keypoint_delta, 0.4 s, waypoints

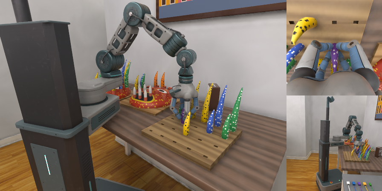R 177 345 720, 0 100 0, 2 0 100, 21, tips 0 -19 158, 21 0 157, 0 21 158, -19 0 158. Base. Camera 1203, -1 32 95, 100 3 0

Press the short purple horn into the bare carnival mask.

R500494500500500518500500482t500523486i468500479m500466478r532500478 B500500500
